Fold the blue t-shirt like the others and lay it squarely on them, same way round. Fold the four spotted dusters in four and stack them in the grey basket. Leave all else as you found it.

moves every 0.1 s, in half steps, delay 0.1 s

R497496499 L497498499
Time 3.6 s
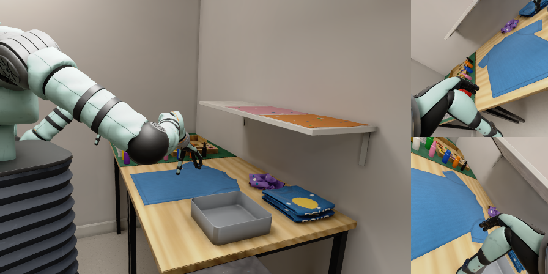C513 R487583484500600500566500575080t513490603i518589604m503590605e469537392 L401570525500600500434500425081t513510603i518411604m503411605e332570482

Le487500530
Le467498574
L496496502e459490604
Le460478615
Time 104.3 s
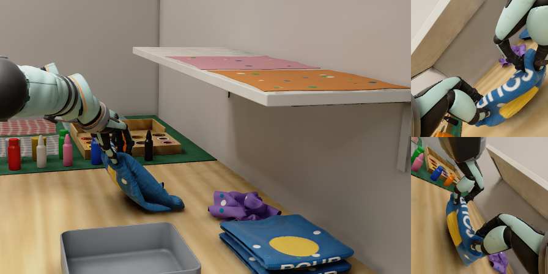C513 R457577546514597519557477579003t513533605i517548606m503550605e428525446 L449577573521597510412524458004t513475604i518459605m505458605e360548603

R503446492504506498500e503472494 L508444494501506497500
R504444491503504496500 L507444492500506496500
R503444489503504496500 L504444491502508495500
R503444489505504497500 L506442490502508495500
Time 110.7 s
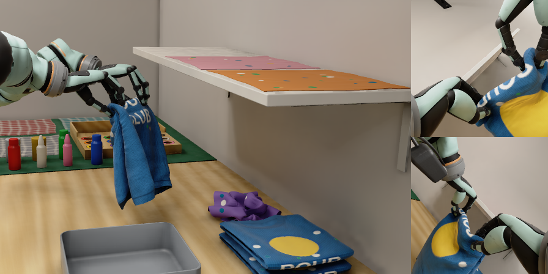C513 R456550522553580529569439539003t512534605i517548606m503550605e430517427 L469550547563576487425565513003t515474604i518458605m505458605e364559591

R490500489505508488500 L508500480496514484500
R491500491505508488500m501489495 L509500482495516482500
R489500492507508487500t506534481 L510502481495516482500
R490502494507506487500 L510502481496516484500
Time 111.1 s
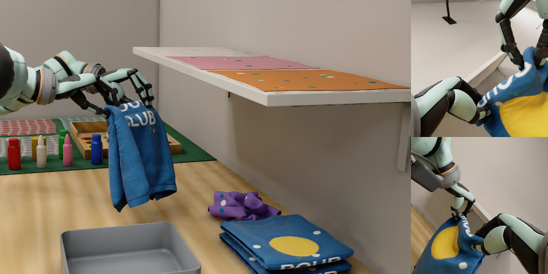C513 R455550520562573529566432532003t511534605i517548606m503550605e430522428 L472550543570567477435574518003t515473604i518458606m505458605e364562589

R493502495507506487500m500488494e497514508 L512502480496516484500
R495502494507508487500e497514511 L514502479496516484500
R495502496507508487500 L516502478496516484500
R496504497506508486500 L518502479493514483500
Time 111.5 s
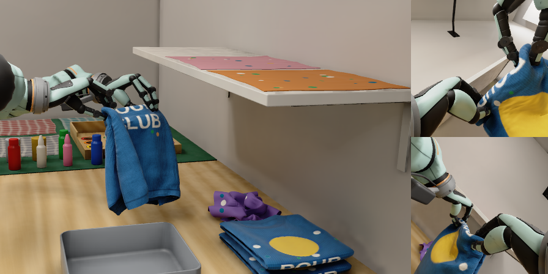C513 R454551520570565529560424525003t511534605i517548606m502550605e429526430 L475551539574558467447582523003t515473604i518457606m505458605e366560590

R502504499505508484500 L521504480492514484500
R505506502505508484500 L523504479492514484500
R511506503505508484500 L527504479492514484500
R513506504505508484500 L530506480493514486500t502467484
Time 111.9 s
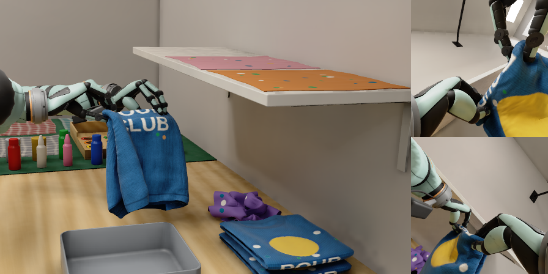C513 R456553520579555527552417519003t511534605i517549607m502550605e427531434 L481553534577546455460589523003t515473604i518457606m505458605e373556590

R519506506505508484500i499474487 L532506483494512488500
R527504509506506486500 L536504488494510489500
R535502511505502488500 L543500496496506493500
R542500512503500492500e493504513 L547498505498500496500
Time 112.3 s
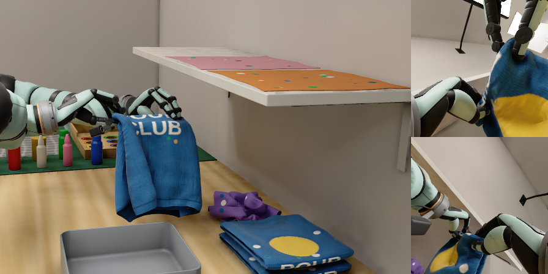C513 R462554522586545524543411513002t511534605i517549607m502550605e425534438 L489554531576537447470593522003t515473604i518457606m505458606e384552588

R547498512502500495500e492510511 L548498514498498496500
R547498512502498495500e491512514 L547498516
R542498512502498495500 L542498516
R536496508503498496500 L534498514499500498500
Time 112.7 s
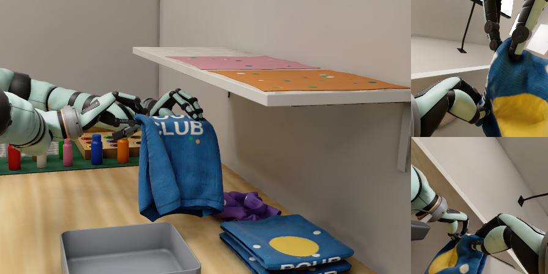C513 R473555525588541525539409512002t511534605i517549607m502550605e423535441 L500555535577535446472594520003t515473604i518457606m505458606e393550584

R523494506501500497500e492510511 L522496511
R513496502501500497500e494514505 L513494507500498500500
Re497508504
R499496498
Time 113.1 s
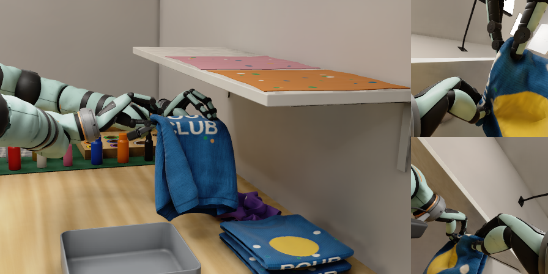C513 R478555527589539525537408511002t511534605i517548607m502550605e422537442 L505555537577535446472594520003t515473604i518457606m505458606e396550582

L498496496
hold
hold
hold
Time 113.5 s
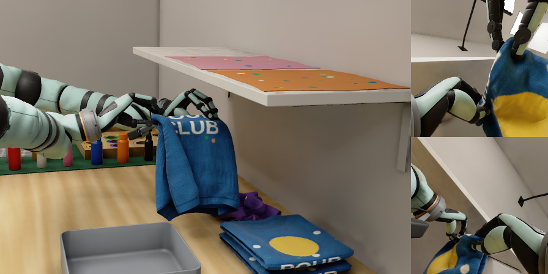C513 R478555527589539525537408511002t511534605i517548607m502550605e422537442 L505555537577535446472594520003t515473604i518457606m505458606e396550582

hold
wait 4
R496494497 L497494499
R496492497
Re508508498 L498492496e505508502
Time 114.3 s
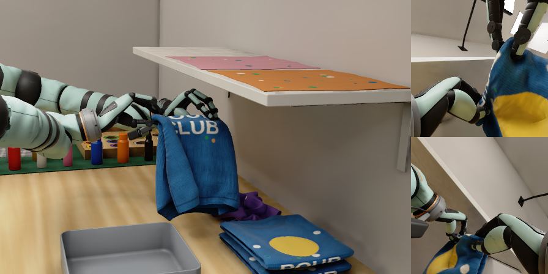C513 R478555527589539525537408511002t511534605i517548607m502550605e422537442 L505555537577535446472594520003t515473604i518457606m505458606e396549582

Re515516494 Li496525486e506514508
R496496497e521522493 L499496498e506520511
Re521522493 L499492498e504520512
R496492497e524524494 Le505522513
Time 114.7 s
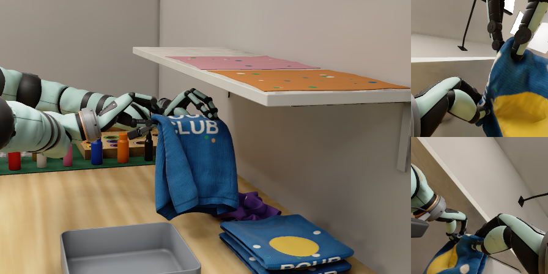C513 R478555527589539525538408511002t511534605i517549607m502550605e426541440 L505555537577535446471594520003t516473604i519457606m505458606e396553585

Re524526494 Le506524512
Re522528495 Le506526512
R496494497e521526498 L496494497e507524510
Re520526499 L496496497499500498500e508522507
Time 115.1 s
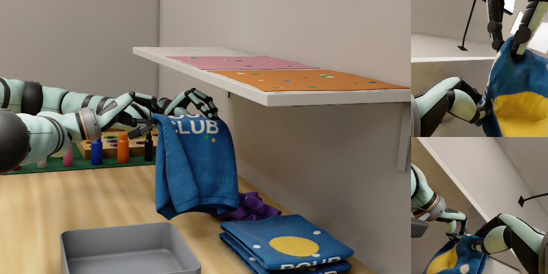C513 R478555527589539525538408511002t511534605i517548607m502550605e432547439 L505555537577535446471594520003t516473604i519457606m505458606e396558588

R496496497e515524499 Le507518505
Re512518501 L498496496e508514503
R496498497 L498498496e507512501
Le506506499
